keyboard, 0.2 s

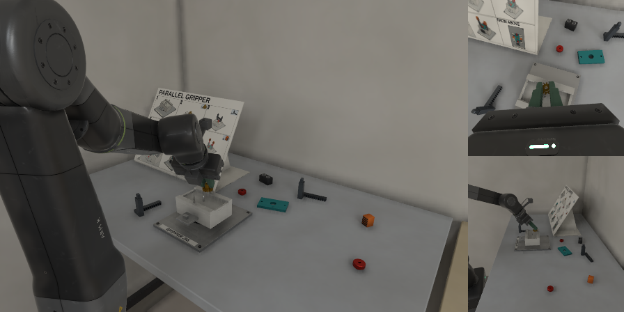R -70 375 754, 16 78 60, 96 2 -27, 13. Base. Camera 1284, 0 37 93, 100 0 0

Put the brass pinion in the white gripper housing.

> a5 f1 s8 x13
